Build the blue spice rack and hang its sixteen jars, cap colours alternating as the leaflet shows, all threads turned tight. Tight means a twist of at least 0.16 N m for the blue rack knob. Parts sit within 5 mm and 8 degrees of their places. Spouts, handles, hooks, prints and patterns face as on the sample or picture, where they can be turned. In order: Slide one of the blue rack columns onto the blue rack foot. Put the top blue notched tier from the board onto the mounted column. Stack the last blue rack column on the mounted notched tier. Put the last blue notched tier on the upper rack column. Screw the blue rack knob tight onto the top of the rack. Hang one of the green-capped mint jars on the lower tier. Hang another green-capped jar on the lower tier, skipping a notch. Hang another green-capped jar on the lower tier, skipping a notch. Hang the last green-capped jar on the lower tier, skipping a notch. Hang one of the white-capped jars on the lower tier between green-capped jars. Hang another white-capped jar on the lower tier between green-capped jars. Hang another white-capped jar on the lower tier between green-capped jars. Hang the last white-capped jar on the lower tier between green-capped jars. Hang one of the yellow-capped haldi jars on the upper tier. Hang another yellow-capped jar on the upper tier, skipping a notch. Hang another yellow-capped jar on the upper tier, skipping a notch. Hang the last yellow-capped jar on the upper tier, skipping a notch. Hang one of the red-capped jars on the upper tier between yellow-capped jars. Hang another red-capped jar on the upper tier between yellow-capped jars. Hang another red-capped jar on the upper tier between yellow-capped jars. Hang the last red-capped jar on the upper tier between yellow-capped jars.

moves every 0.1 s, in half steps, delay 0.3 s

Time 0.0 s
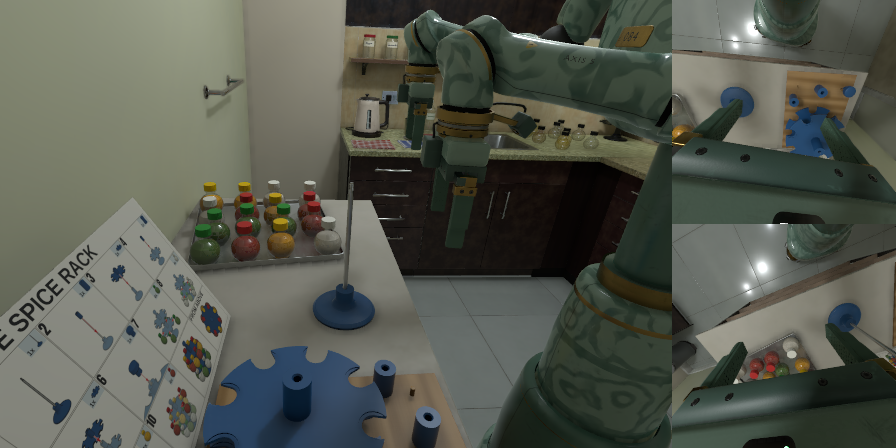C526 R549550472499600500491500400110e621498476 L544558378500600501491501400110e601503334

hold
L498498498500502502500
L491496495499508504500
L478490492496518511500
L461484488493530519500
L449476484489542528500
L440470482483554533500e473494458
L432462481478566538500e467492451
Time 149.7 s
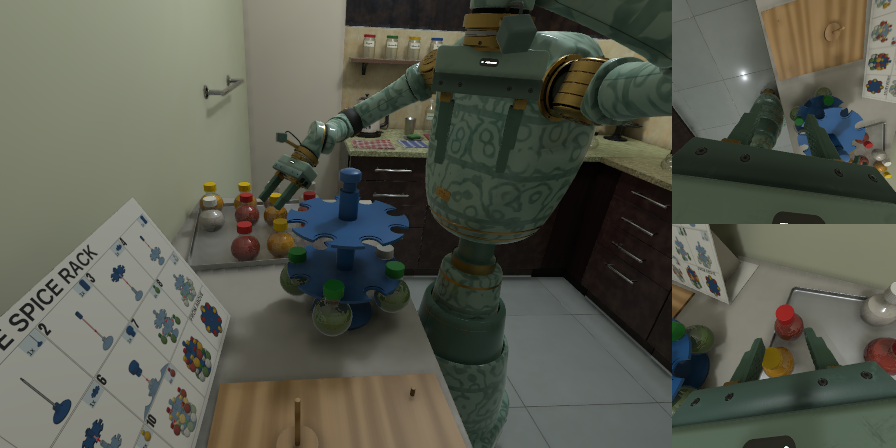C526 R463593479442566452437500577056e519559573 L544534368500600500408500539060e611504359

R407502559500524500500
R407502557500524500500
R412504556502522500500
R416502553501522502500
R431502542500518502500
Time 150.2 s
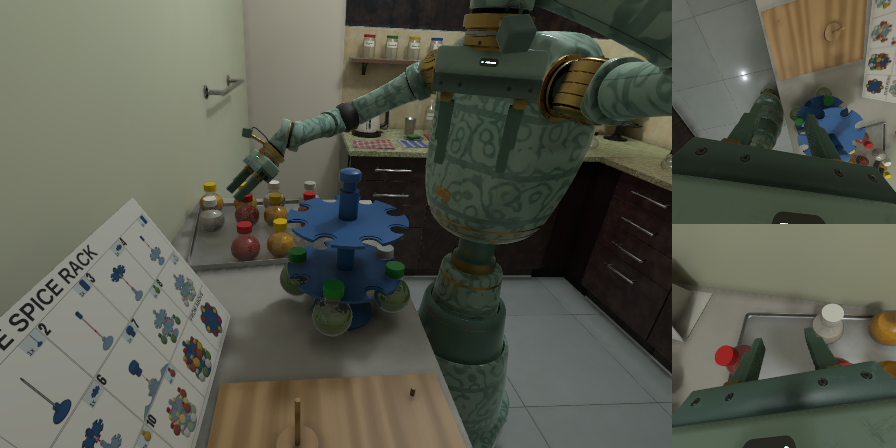C526 R435594497432566467457501590056e516554572 L543534368500600500408500539060e611504359

R451502529500512500500
R473500516500506500500
hold
hold
hold
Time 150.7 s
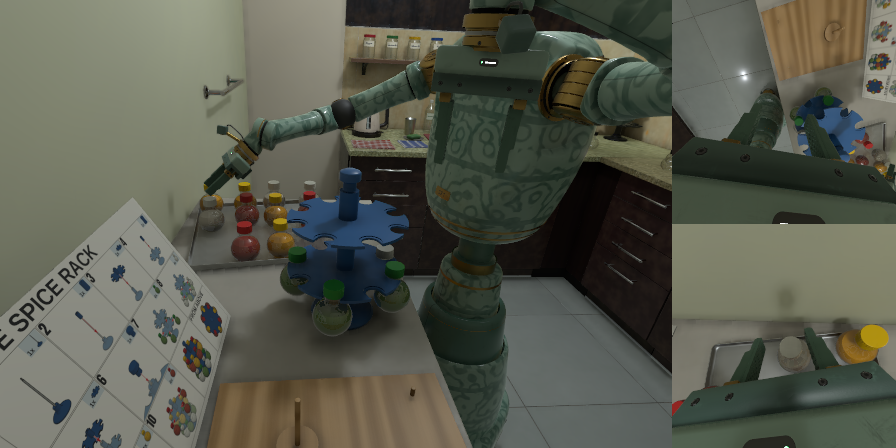C526 R418595506429566476469500595056e512551566 L543534368500600500408500539060e611504359

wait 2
R500516500
R500534500
R500544500
R500540500
R502526500
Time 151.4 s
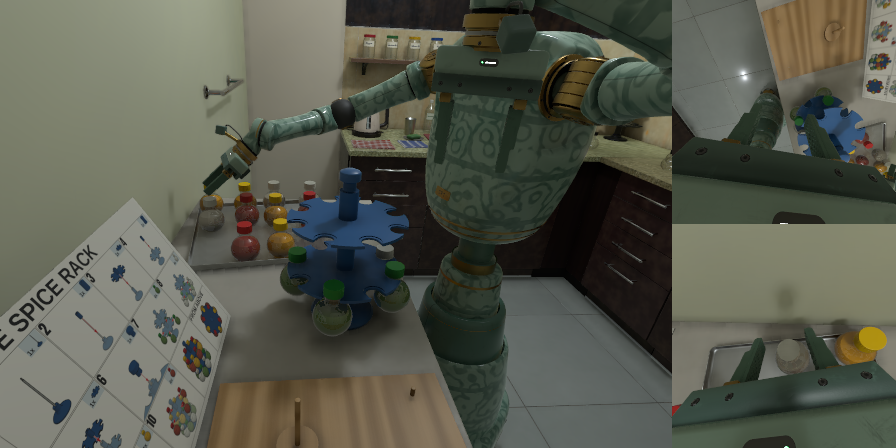C526 R418597507428566477469500595056e513553565 L544534368500600500408500539060e611504359

R502510500
R502502500
hold
R502500500500500500460
R500500500500500500460
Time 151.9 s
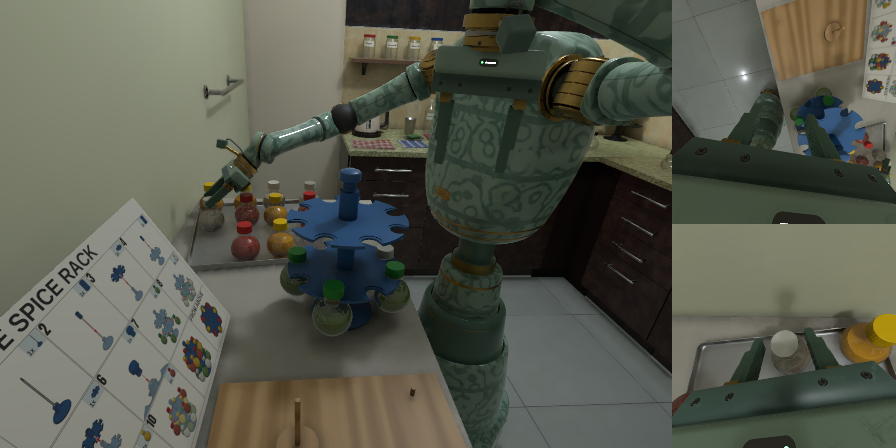C526 R418605507428566477469500595056e513554563 L543534368500600500408500539060e611504359

R500498500500500500460
R500498500500500500490
R500498500500502500490
R502498500500502500490
hold
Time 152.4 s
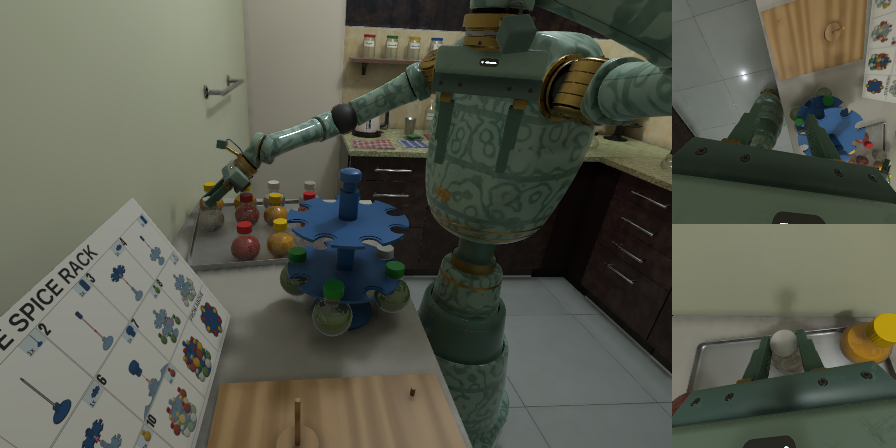C526 R418605507428566477469500595035e513555563 L543534368500600500408500539060e611504359

hold
hold
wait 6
R502484500500498500500
R502466500500496500500
R502438500500496500500
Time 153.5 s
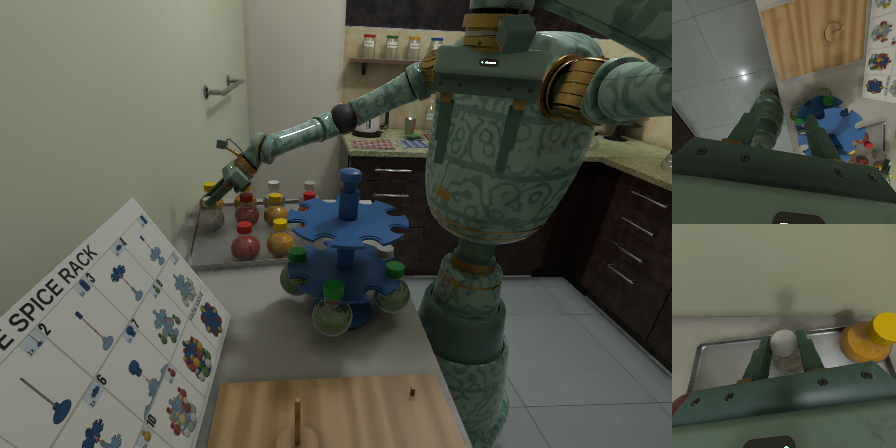C526 R418605507428566477470500595035e513555563 L543534368500600500408500539060e611504359

R504416499500494500500
R513404489500488500500
R526402480500484500500
R545412468500480500500
R563426454500476500500
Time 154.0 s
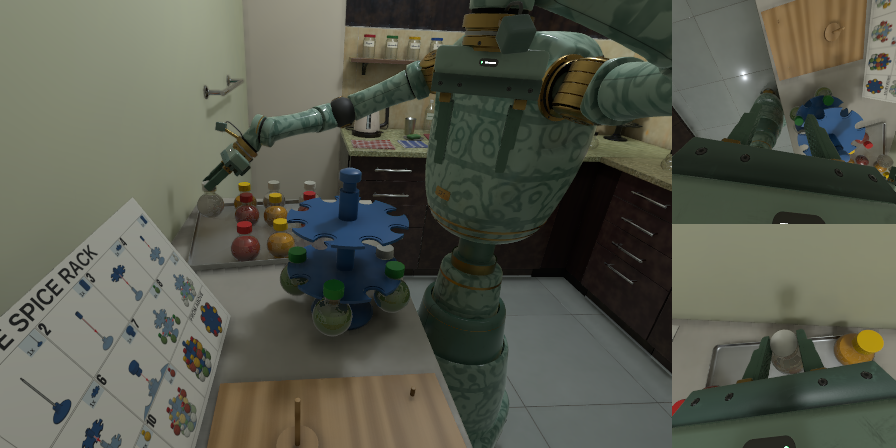C526 R420588506430566473464500593035e512548569 L543534368500600500408500539060e611504359

R576452443500474500500
R587472435498472500500
R591488432498470500500
R591496432500472500500e506514500
R593500433500472500500e504516493
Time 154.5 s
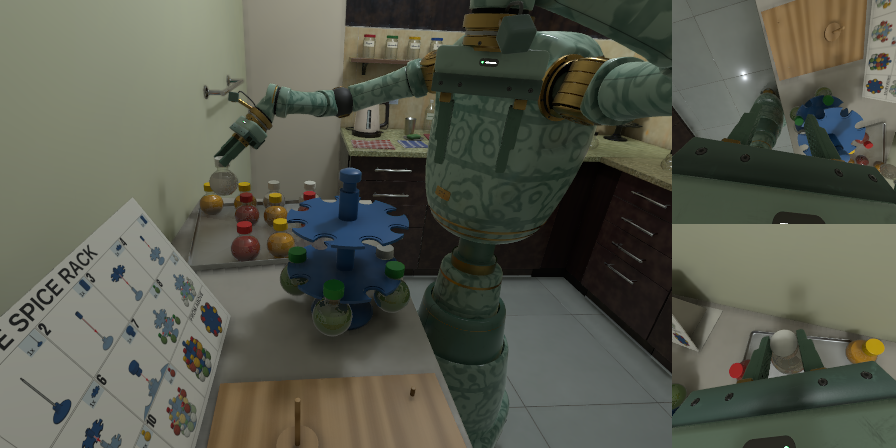C526 R437572493437566459445500584035e512544575 L543534368500600500408500539060e611504359

R593500433500472500500e503514488
R593500433500472498500
R591502432499472498500
R591510434500470500500
R588524438500470500500
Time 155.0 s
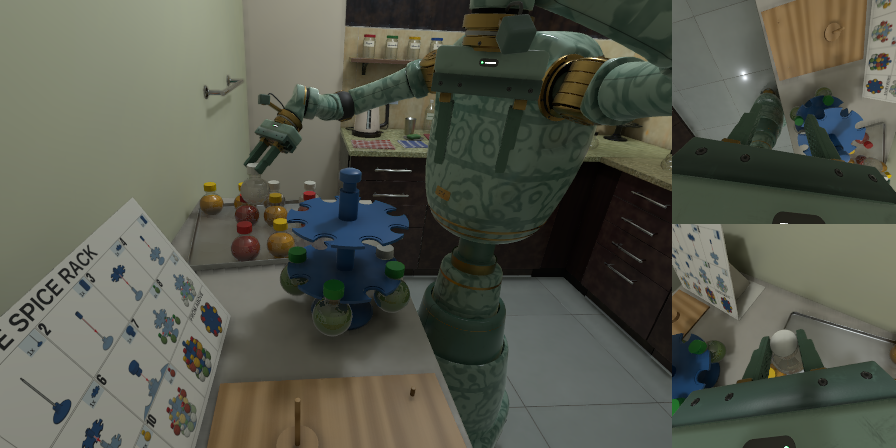C526 R458571477448566446428499569035e512547574 L543534368500600500408500539060e611504359

R578546445500474500500
R568566453498476500500
R553582464498478500500
R541586469500482500500
R536566464500482500500
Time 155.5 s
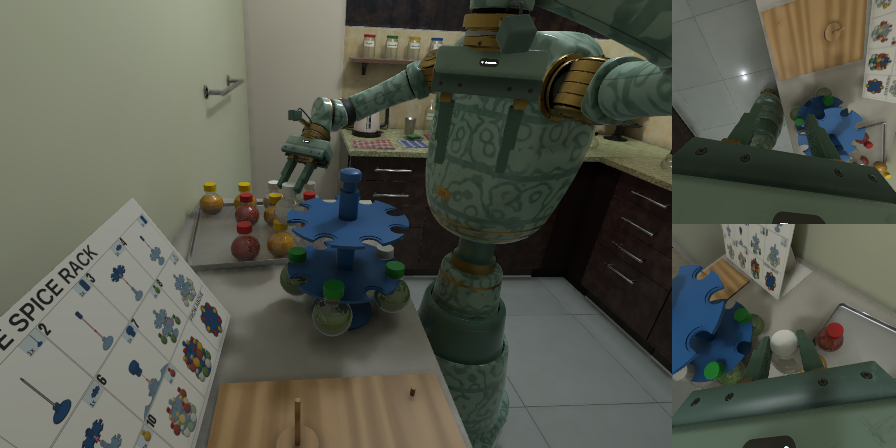C526 R482581460465566433412500547035e514554567 L544534368500600500408500539060e611504359

R537540454500482500500
R532518456500484500500e501512465
R520504468500488500500e501508473
R510498484e500502485
hold
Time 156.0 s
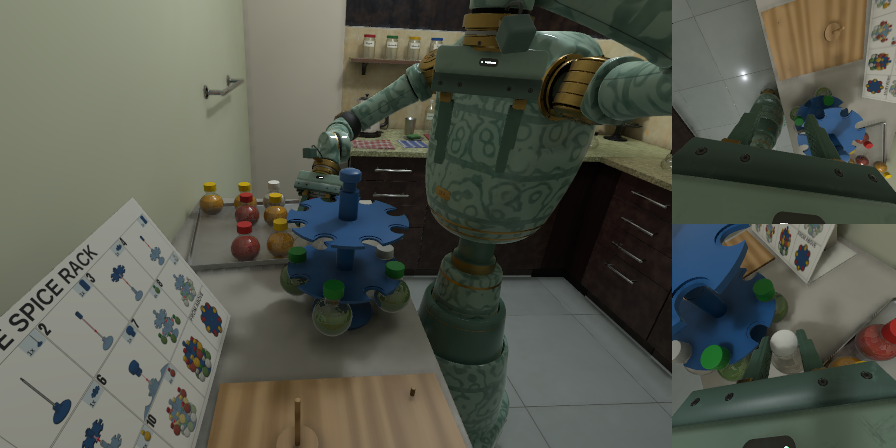C526 R492596450475566429405500532035e516560561 L543534368500600500408500539060e611504359

hold
hold
hold
R506500491
R511500482
R517500473
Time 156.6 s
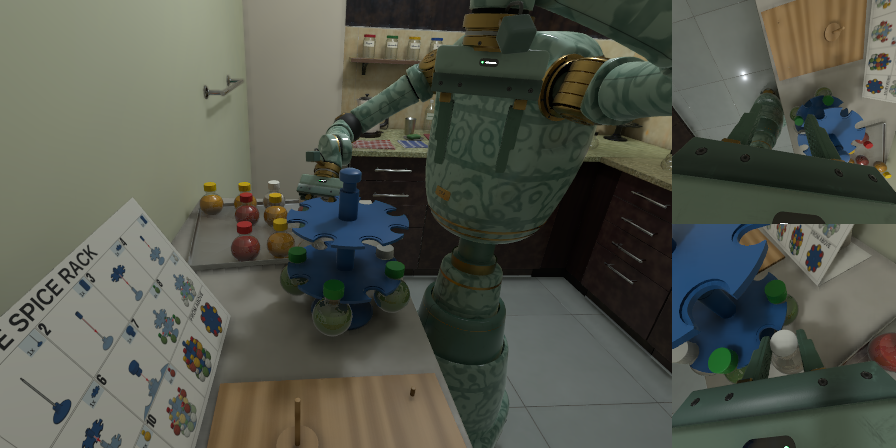C526 R493596447478566428404500529035e517561558 L543534368500600500408500539060e611504359

R518500470
R518500470
R515500475
R510504486
R505508497
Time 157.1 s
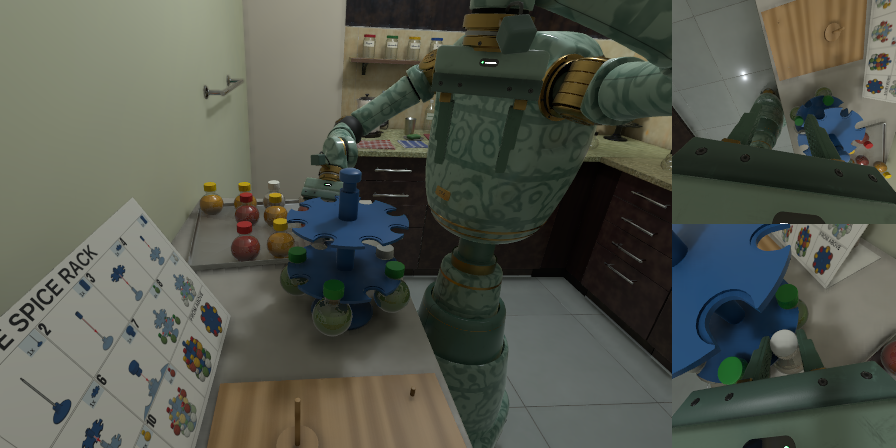C526 R497596440478566428404500529035e517562551 L543534368500600500408500539060e611504359

R511506505
R520502509
R536500513
R550498515
R561498511
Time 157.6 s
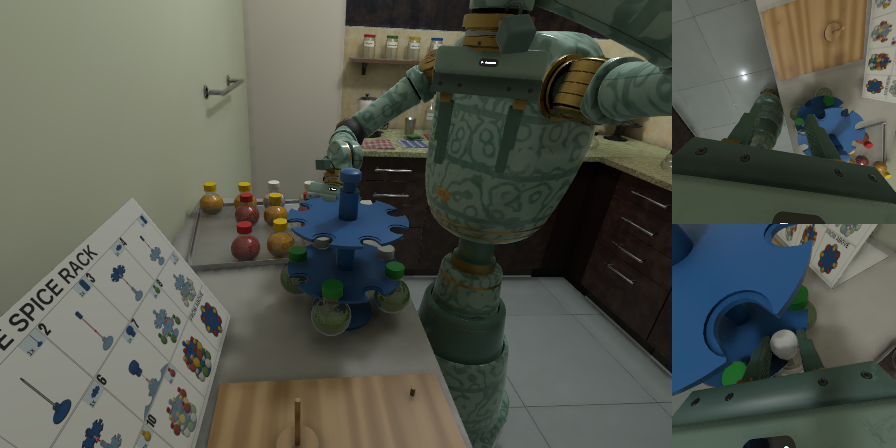C526 R500598439478566428404500529035e518564550 L543534368500600500408500539060e611504359

R565498502e522528502
R568500492e525530490
R564500485e524526479
R560498476e524522471
R557498469
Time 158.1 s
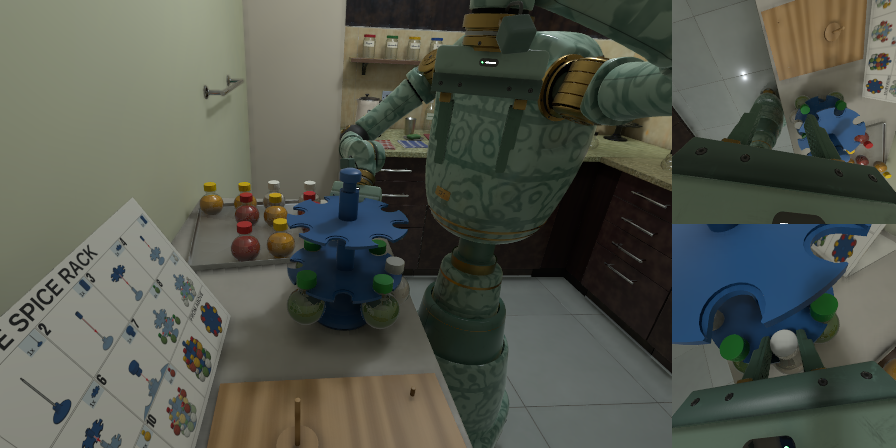C526 R515598441478566428404500529035e523570552 L544534368500600500408500539060e611504359

R551498461
R541500459
R529498466
R518498478
R509498490
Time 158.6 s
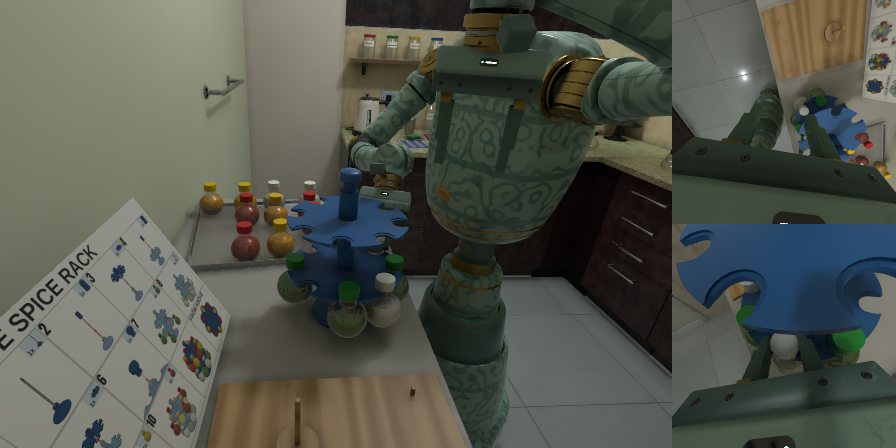C526 R529598432478566428404500529035e529575541 L544534368500600500408500539060e611504359

hold
hold
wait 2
R502500500500500500521
hold
hold
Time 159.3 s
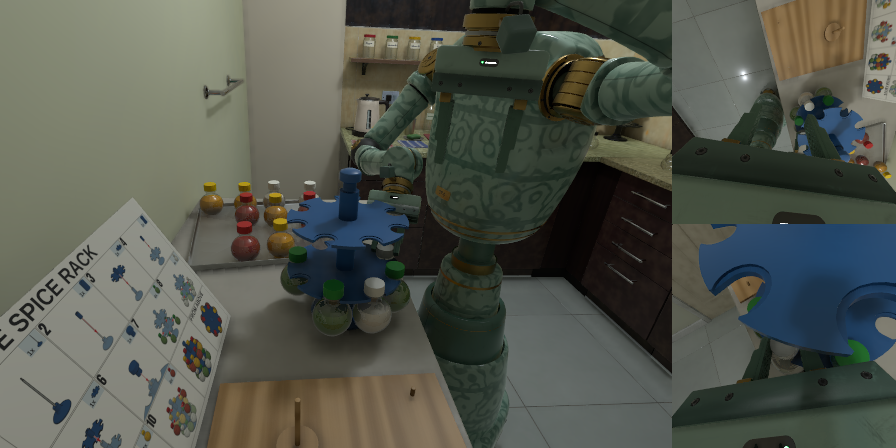C526 R532598429478566428404500529035e530575538 L543534368500600500408500539060e611504359

R500498502
R500494506
R502484515
R505472530
R504462550500502500500
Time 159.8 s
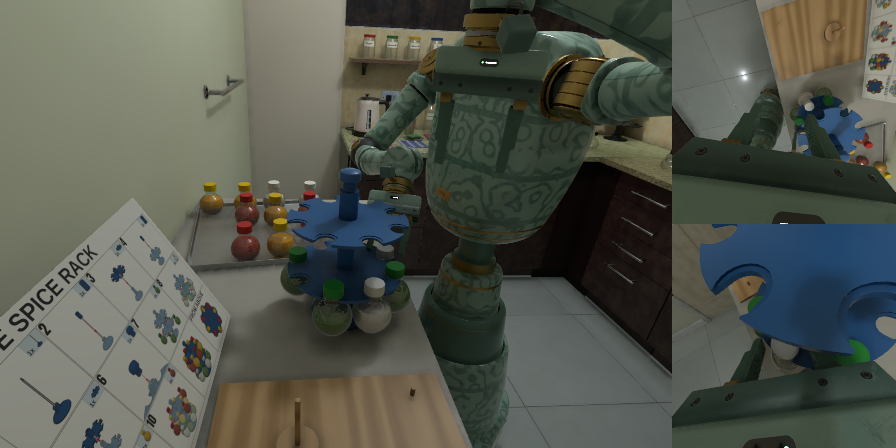C526 R532598429478566428404500529056e530575538 L543534368500600500408500539060e611504359

R494466571500506500500e496504555
R478484585500512500500
R463498596500516500500
R456504600500518500500
R456506600500518500500
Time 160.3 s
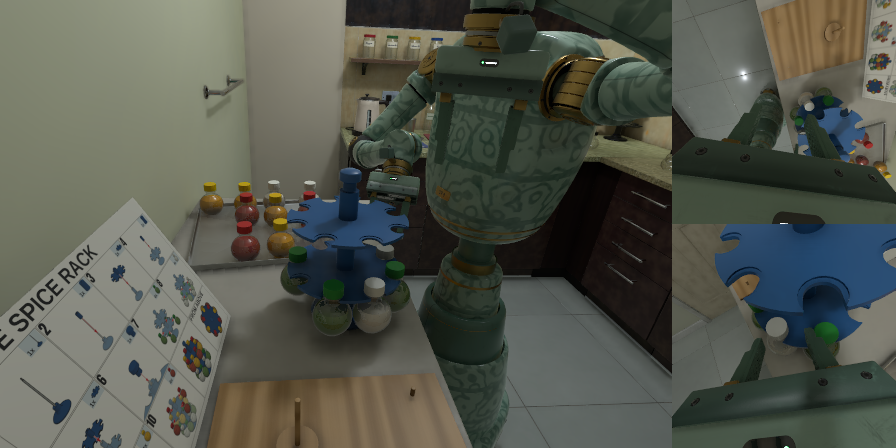C526 R531590444475566429406500533056e529575550 L544534368500600500408500539060e611504359

R458506601500518500500e514482600
R456504602502518500500e518476600
R457506603502518500500
R458506601500518500500
R456506600500518500500
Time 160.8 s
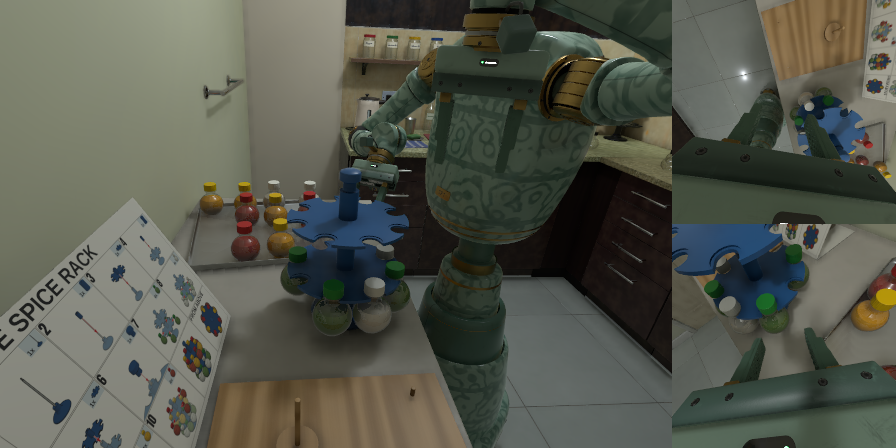C526 R520591468465565433411500546056e530572572 L543534368500600500408500539060e611504359

R456506600500518500500
R457506603500518500500
R458504601500518500500
R456504600500518500500
R456506600500518500500
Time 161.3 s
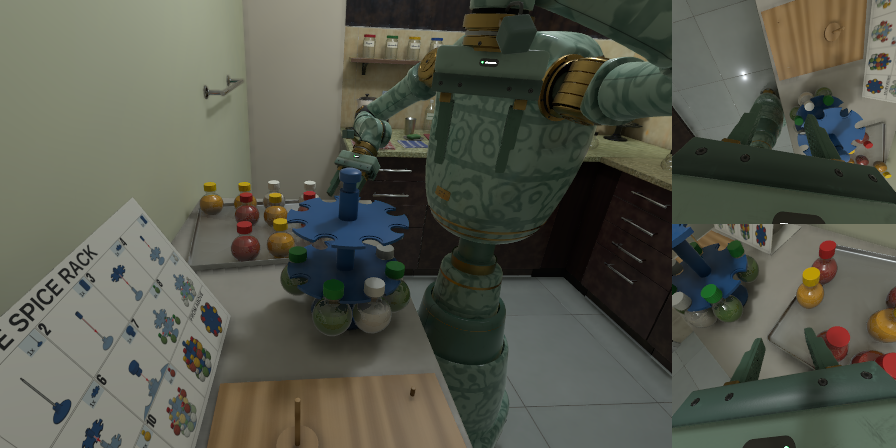C526 R508593498454566440421500562056e538556603 L543534368500600500408500539060e611504359

R457504603502518500500
R457504603502518500500
R458504601500518500500
R459506597500518502500
R462504592500516502500
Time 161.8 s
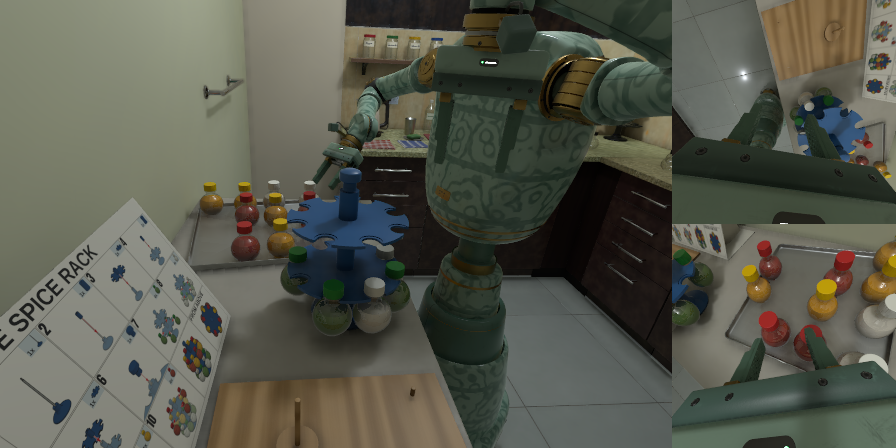C526 R496594525445566449432500574056e546534618 L544534368500600500408500539060e611504359

R468504577500514500500
R478502552502510500500
R488502530502506500500
hold
hold
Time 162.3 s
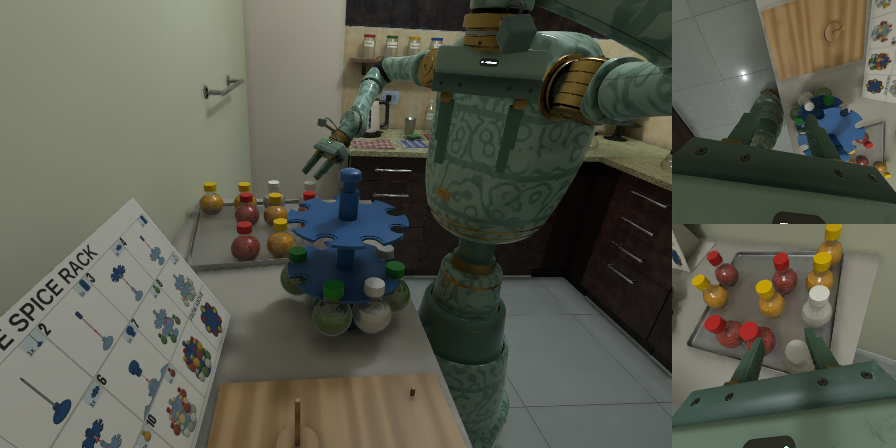C526 R488595545439565456442500581056e550520622 L544534368500600500408500539060e611504359

hold
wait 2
R500516498
R503532497
R503540497
R500538498
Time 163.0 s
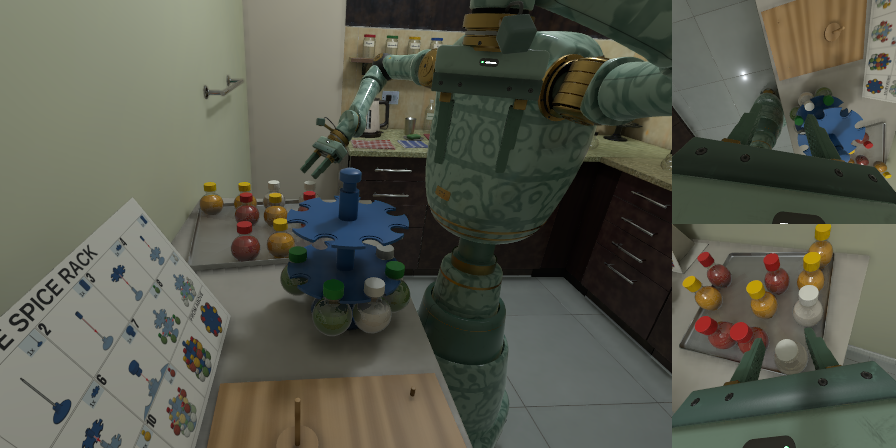C526 R487596547438566457443500582056e550520623 L544534368500600500408500539060e611504359

R500526498
hold
R502502500
R502500500500500500460
R500500500500500500460
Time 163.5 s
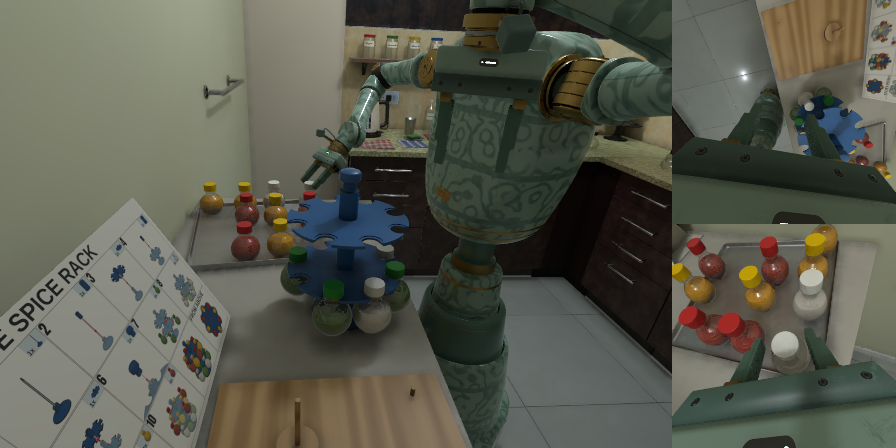C526 R487604547438566457443500582056e549526622 L543534368500600500408500539060e611504359

R500500500500500500460
R500500500500500500490
R500500500500500500490
R500500500500500500490
hold
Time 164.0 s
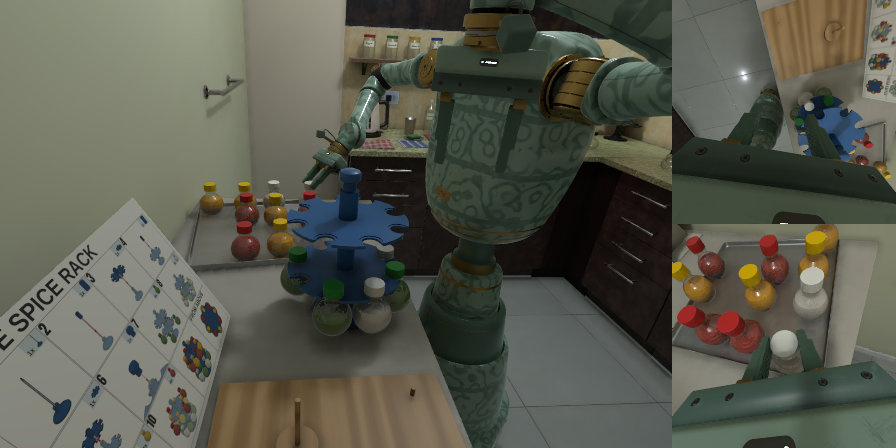C526 R487605547438566457443500582035e549526621 L544534368500600500408500539060e611504359

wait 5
R500502500
hold
hold
R500488500
R500470500
R498442500500502500500
R501420496
R502404484
R502402469500496500500
R501414447498488500500
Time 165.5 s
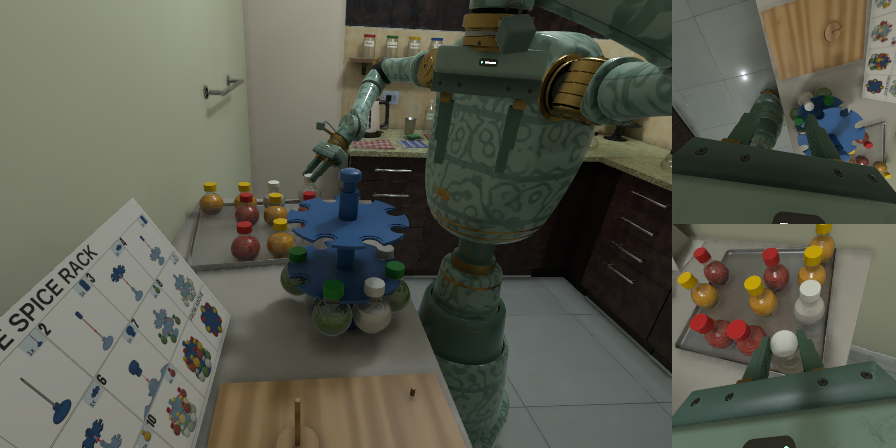C526 R487596547438566458444500583035e550522622 L543534368500600500408500539060e611504359

R500430426498484500500
R501452407498480500500
R503470398500476500500
R505486392500472502500
R505498390498472501500
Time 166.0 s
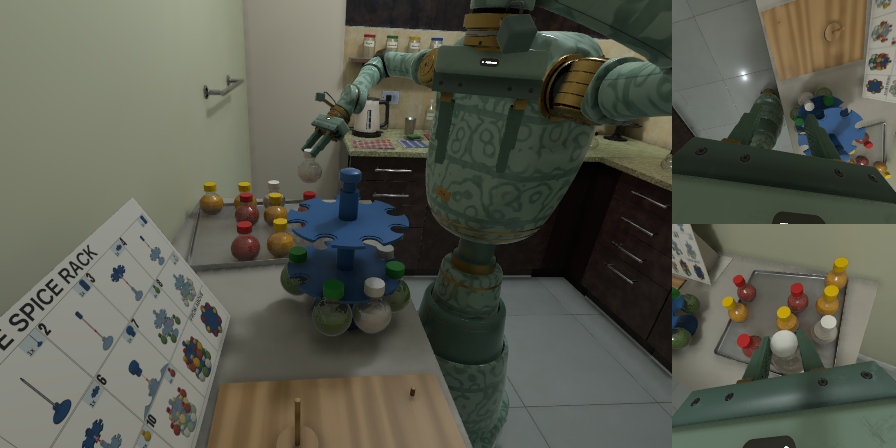C526 R487574533441566453437500578035e550515622 L544534368500600500408500539060e611504359

R505508390498474500500
R507514392500476500500
R506522394500478500500
R505530398498480500500
R506538403498482500500
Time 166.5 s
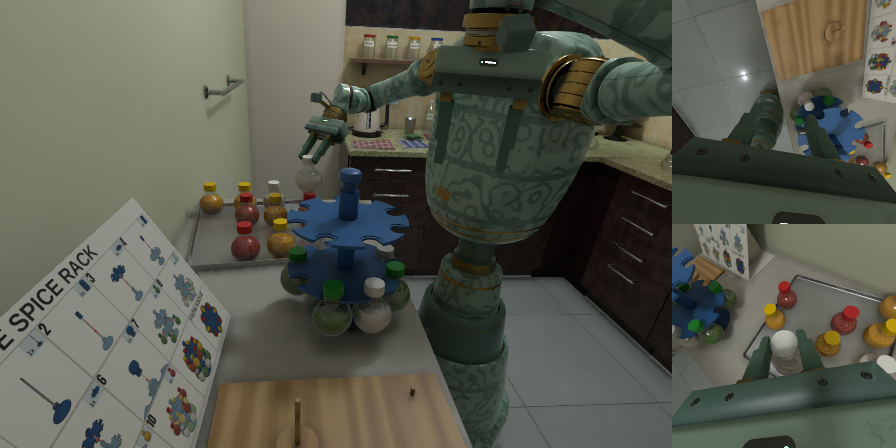C526 R488574502456566439419500559035e533549604 L543534368500600500408500539060e611504359

R506544404500484500500
R505546406500484500500
R505548408500486500500
R505548408500486500500
R506548411498486500500e498530419
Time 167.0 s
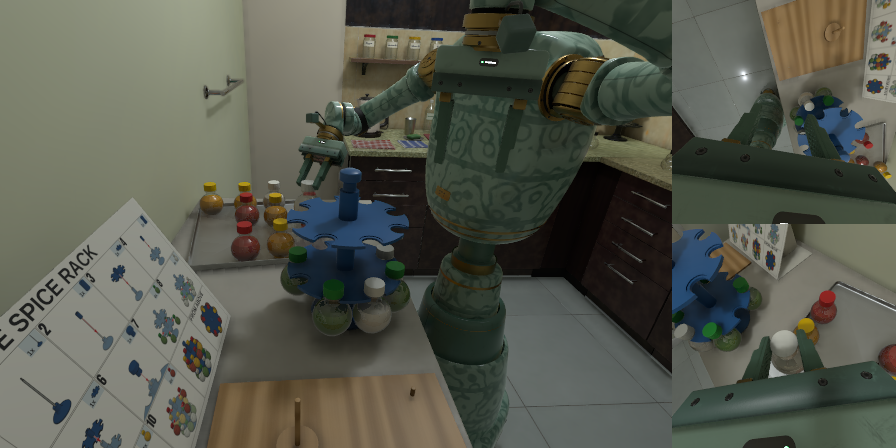C526 R489583478466566433411500545035e526560585 L543534368500600500408500539060e611504359

R510542414498486500500e501526424
R515534423500488500500
R516518444500492502500
R513508466500494500500
R508502485
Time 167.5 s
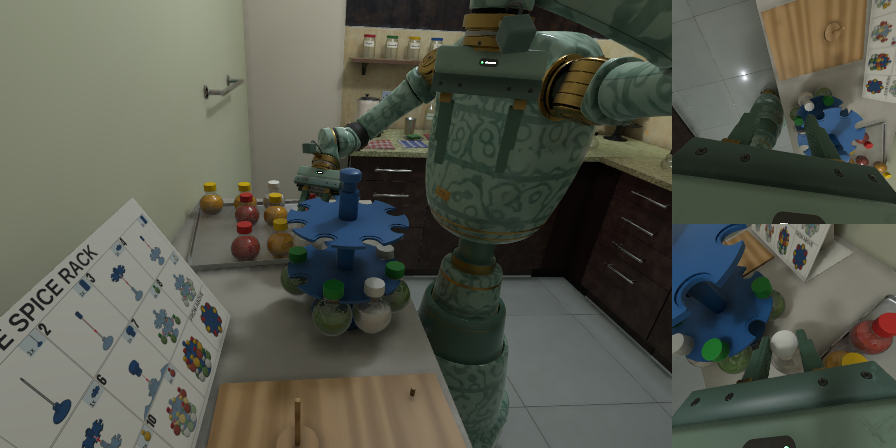C526 R491595451477566428405500531035e523569559 L543534368500600500408500539060e611504359

R503500497498500500500
hold
hold
hold
hold
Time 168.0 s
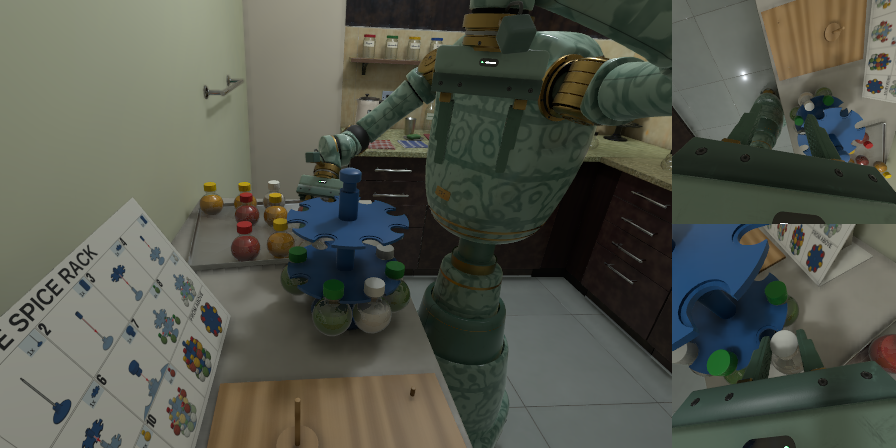C526 R493596446478565428404500529035e523569555 L543534368500600500408500539060e611504359

R506498493
R512496485
R517496475
R520498470
R518500471
R514500477
R510504486
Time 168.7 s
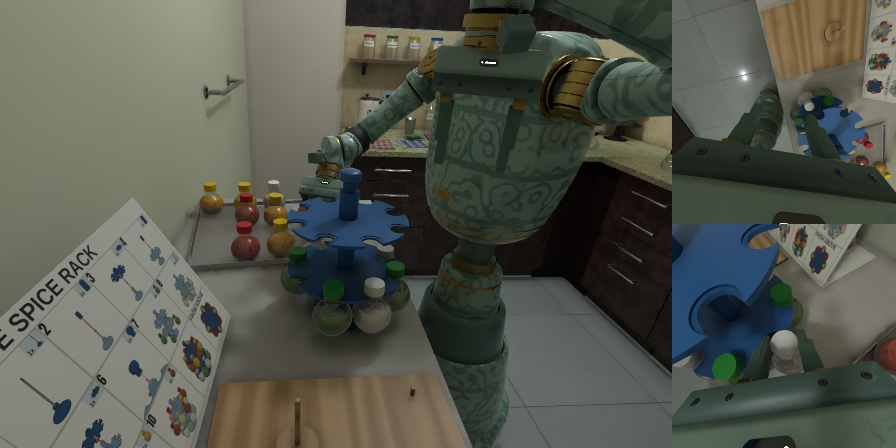C526 R496596442478565427404500529035e524570551 L543534368500600500408500539060e611504359

R505510497
R509508504
R518502511e513512507
R538498514
R552498515
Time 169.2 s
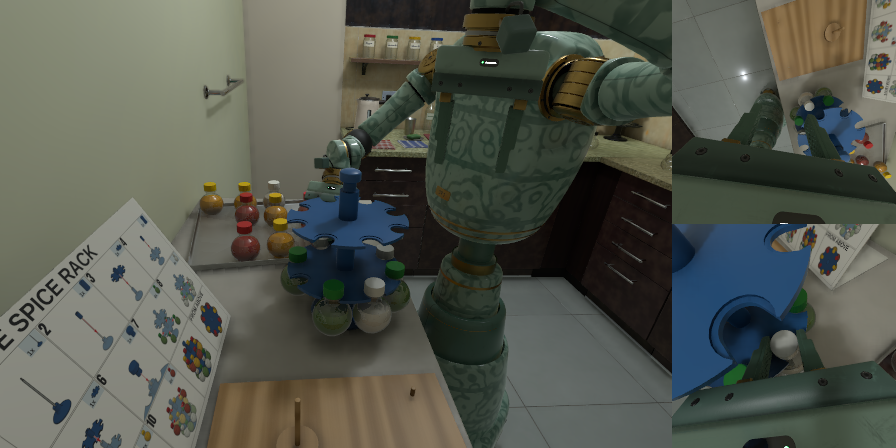C526 R498598438478565428404500529035e525571548 L543534368500600500408500539060e611504359

R562500509
R564500502
R566498492
R564498485
R560498474e530522471
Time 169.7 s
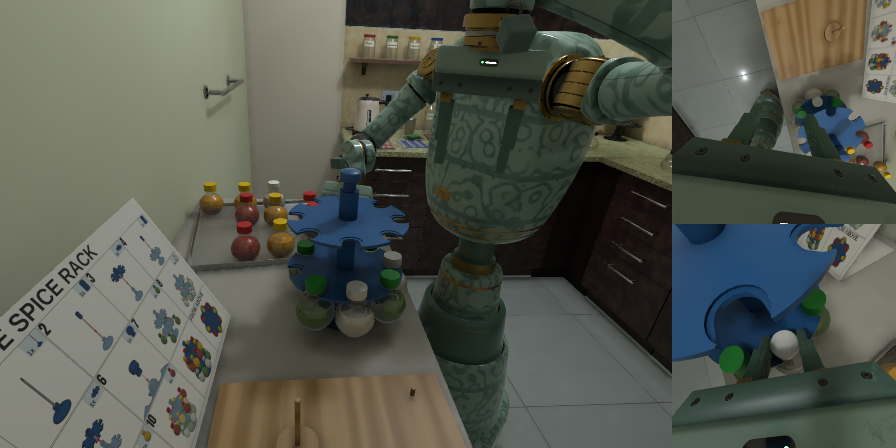C526 R510598441478565428404500529035e530576551 L543534368500600500408500539060e611504359

R558500467e533522461
R551498461
R541498459
R529498466
R518498478
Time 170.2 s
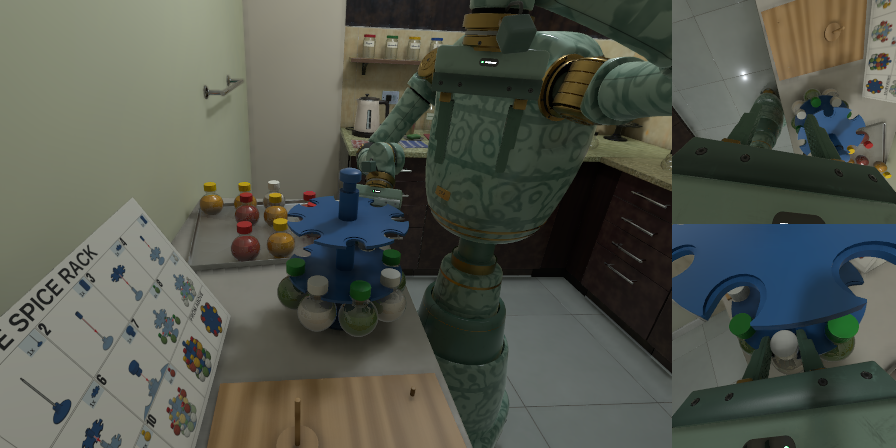C526 R525598436478566428404500529035e536580546 L544534368500600500408500539060e611504359

R509498490
hold
hold
hold
hold
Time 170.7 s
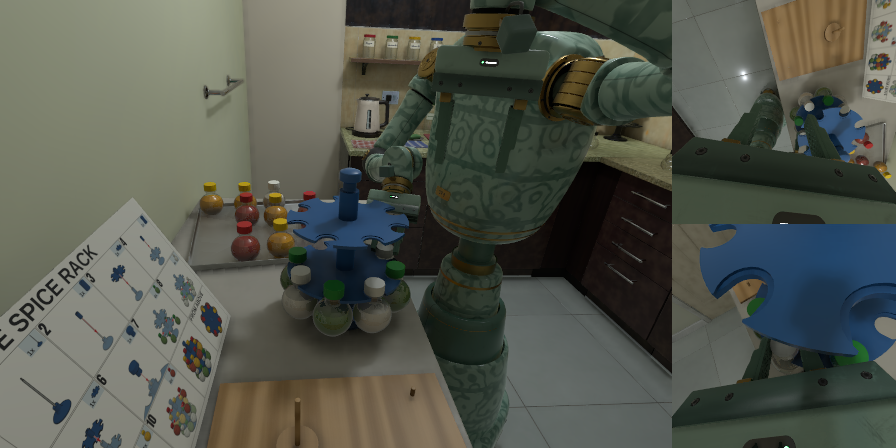C526 R532598429478565428404500529035e540582538 L543534368500600500408500539060e611504359

R500500500500500500521
hold
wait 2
R502494507
R504484516
R505472530
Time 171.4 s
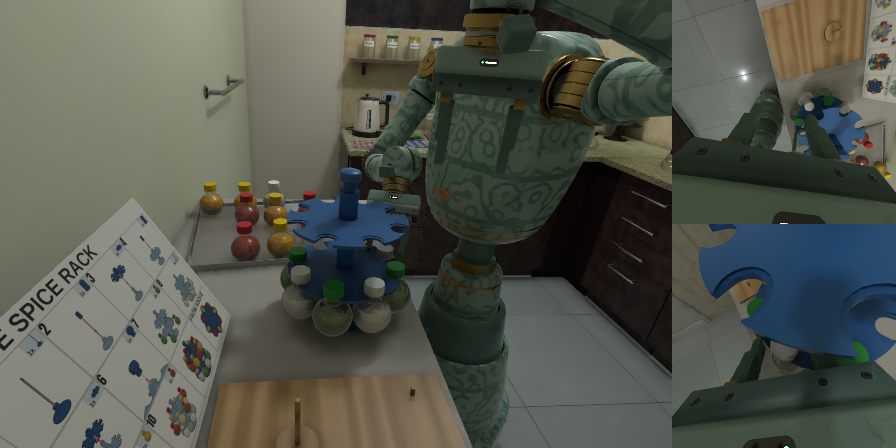C526 R532598429478565428404500529056e539582538 L544534368500600500408500539060e611504359

R500462548500504500500
R486466564500508500500e499504545
R464484577500512500500e499504562
R447498586500518500500e497500576
R438502590500520500500e496494580
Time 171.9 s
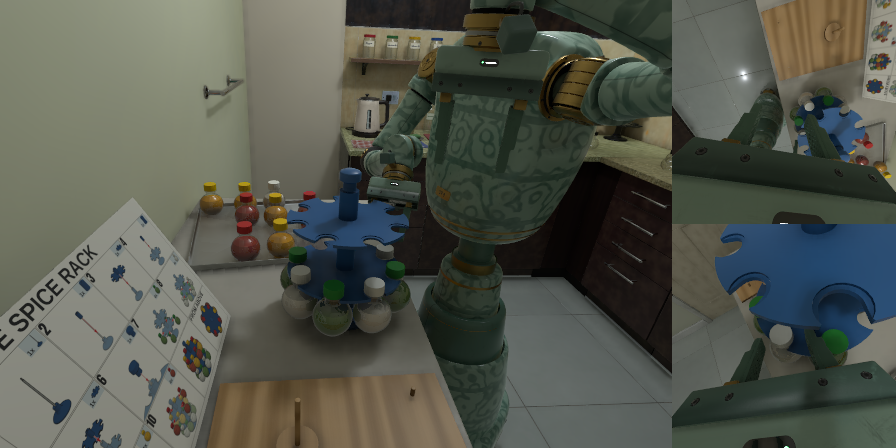C526 R531591439476565428405500531056e539582545 L544534368500600500408500539060e611504359

R436504589502520500500e498488582
R438506590502520500500e500484582
R438504591500520500500e504480583
R436504591500522500500
R436506591500522500500
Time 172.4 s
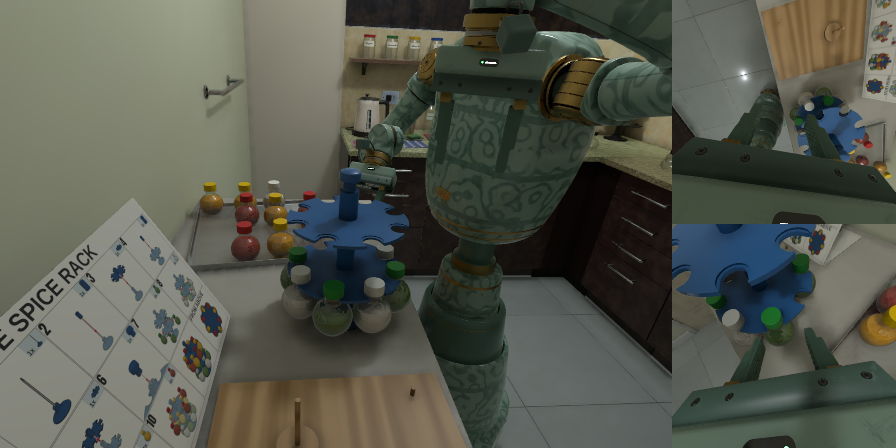C526 R516591462465566433412500547056e538580566 L543534368500600500408500539060e611504359

R438506590500520500500
R438504590500520500500
R438504591502520500500e514464567
R438506591502520500500
R438504591500520500500
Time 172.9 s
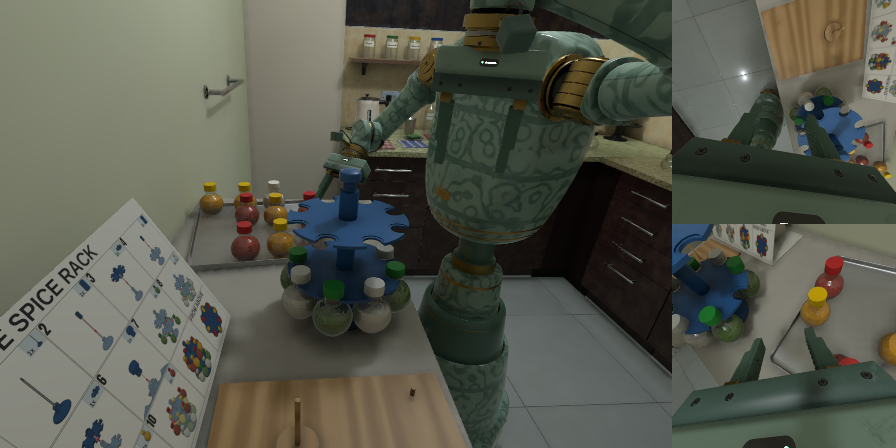C526 R500592484454565440421501561056e539573584 L543534368500600500408500539060e611504359

R438504591500522500500
R438504591500522500500
R438504591500520502500
R438504591501520502500
R438504591502520500500e511464532
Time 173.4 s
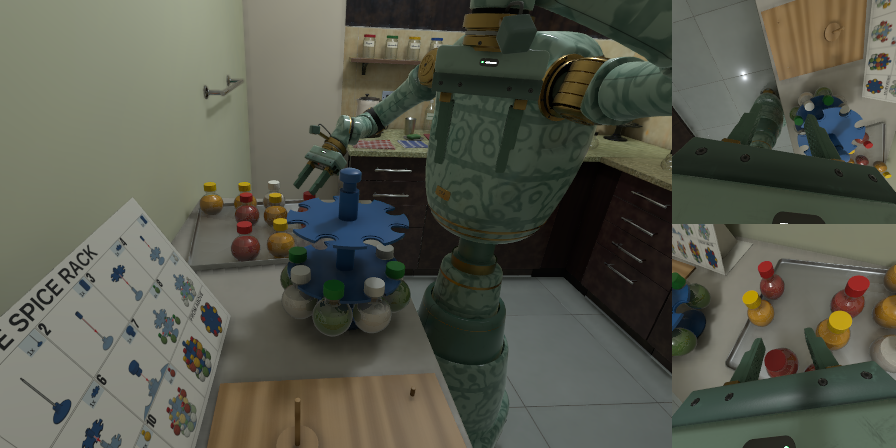C526 R482593510443566451435501576056e542559603 L543534368500600500408500539060e611504359

R438504590500520500500
R441504586500520500500
R446504583500520500500
R456504569500516500500
R469502548502510500500
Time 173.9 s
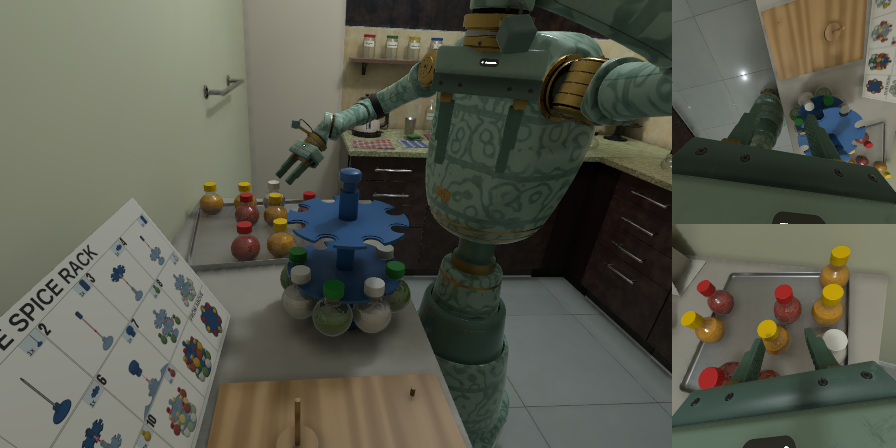C526 R465595534435566462450500587056e545549612 L543534368500600500408500539060e611504359

R483500527502506500500
R493500511
hold
hold
hold
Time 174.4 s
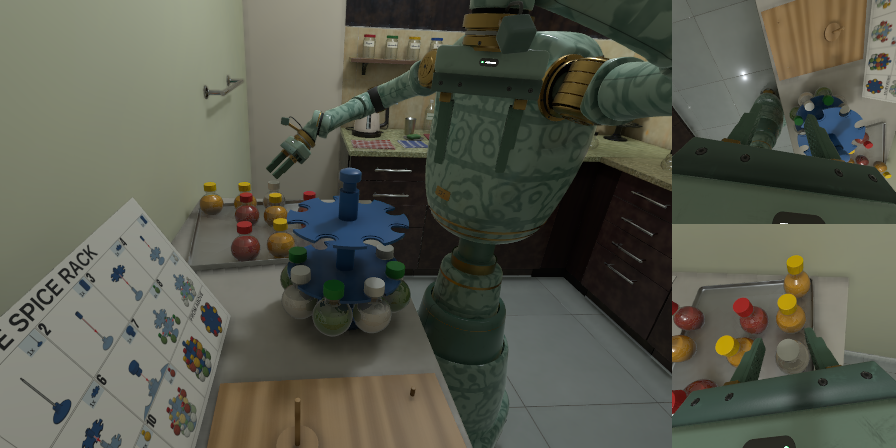C526 R458595546432566468458500591056e545545614 L543534368500600500408500539060e611504359

hold
R502516499
R502532499
R502538499
R500536498
R500524500
R500510500
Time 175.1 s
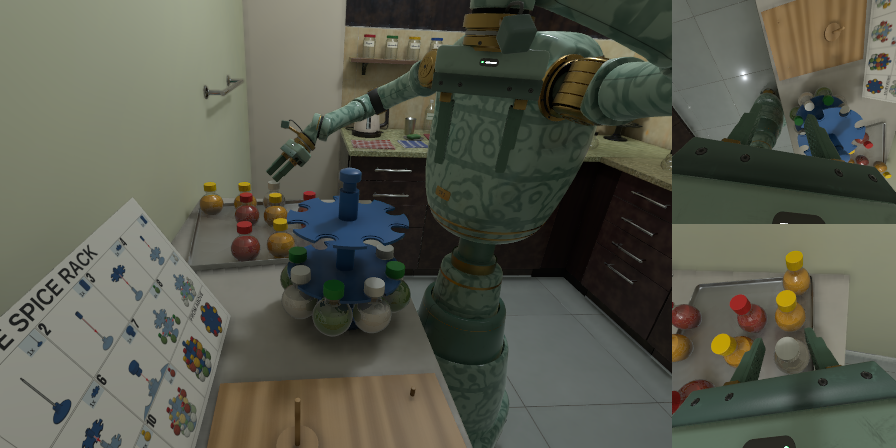C526 R458599545432566468458500591056e545547613 L544534368500600500408500539060e611504359

R502502500
hold
hold
R500498500500500500460
R500500500500500500460
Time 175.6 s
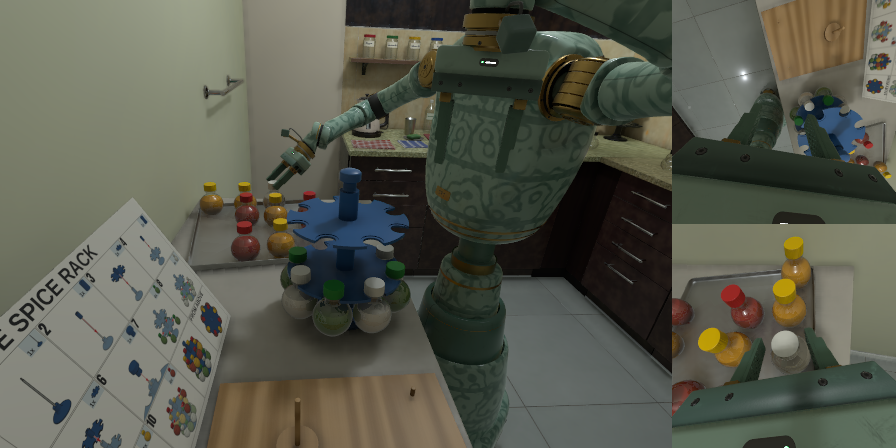C526 R458604545432566468458500591056e546550612 L543534368500600500408500539060e611504359

R500500500500500500460
R500500500500500500490
R500500502500500500490
R500500502500500500490
hold
R502500500
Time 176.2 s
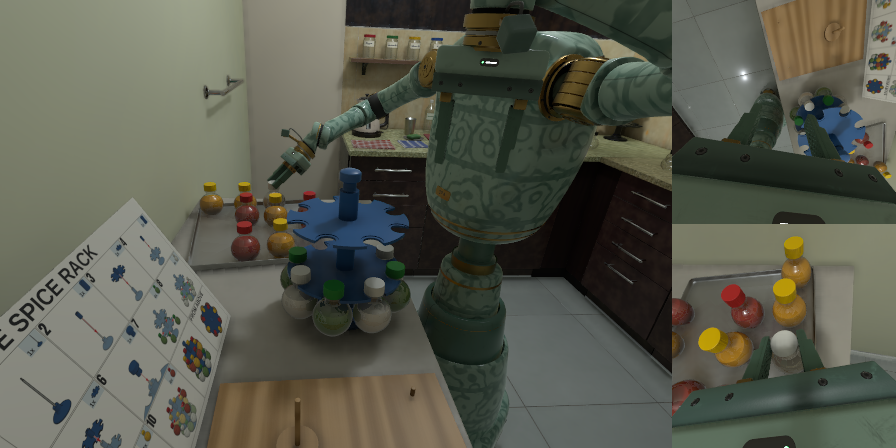C526 R458604545432566468458500591035e546550612 L544534368500600500408500539060e611504359

hold
hold
hold
R500486500
R500468500
R500440500e497474512
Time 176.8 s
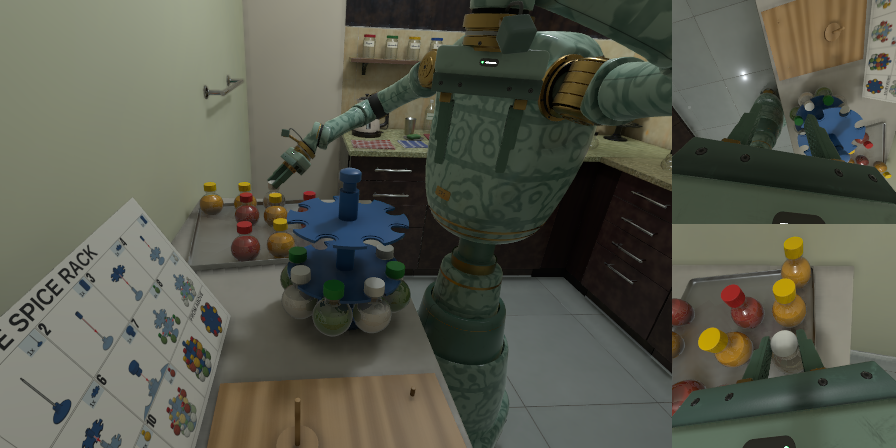C526 R458604545432566468458500591035e546550612 L544534368500600500408500539060e611504359

R501420496
R506406485500496500500
R509402471500492500500
R515412448500486500500
R523428427498482501500
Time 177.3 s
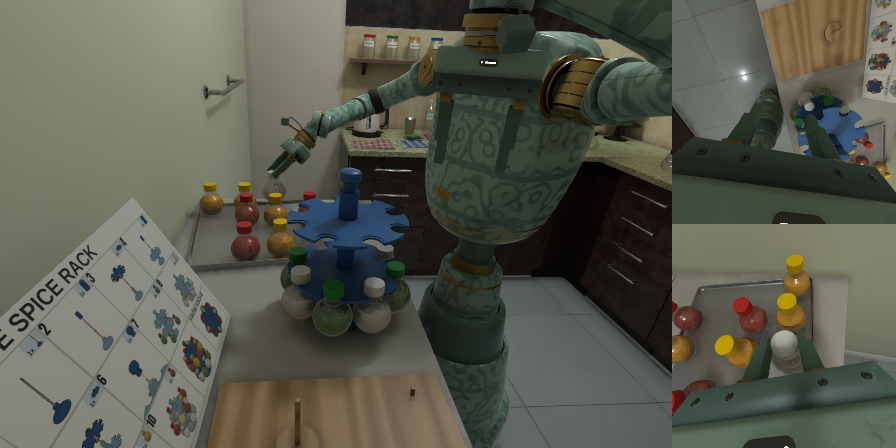C526 R458590545432566468458500591035e544542615 L544534368500600500408500539060e611504359

R529450410498478501500
R533470401500476500500
R534486397500474500500
R535494395500474500500
R535498395498474500500
